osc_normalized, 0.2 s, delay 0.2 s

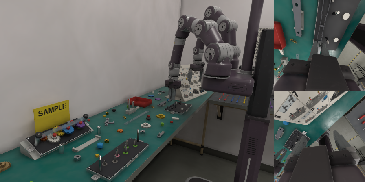R 290 -319 177, 0 0 -100, -60 -80 0, 94. L 357 -17 86, 0 0 -100, -100 0 0, 15. Base. Camera -110 1222 450, 50 -83 -24, -85 -52 4

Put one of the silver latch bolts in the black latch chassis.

[0.000, 0.000, 0.000, 0.000, 0.000, 0.000, -1.00, 0.007, -0.005, -0.106, 0.000, 0.000, 0.000, 0.80, 0.000, 0.000, 0.000]
